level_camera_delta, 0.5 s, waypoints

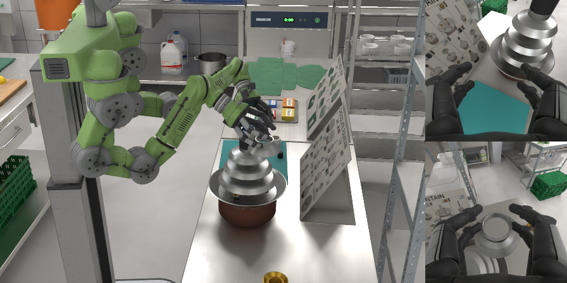R 143 770 1424, 79 49 -38, -43 0 -90, 43, tips 18 -29 146, 18 29 147, -18 34 147, -18 -33 147. L 144 904 1761, 26 59 -77, -95 0 -32, 81, tips 19 48 147, 18 -48 147, -18 -48 147, -18 48 146. Base. Camera 1149, -1 48 87, 100 3 0

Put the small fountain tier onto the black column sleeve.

R473426580501503500499t500500500i500500500m500468490r500532490 L543584614508472504500t500500500i500500500m500500500r500500501 B500500500
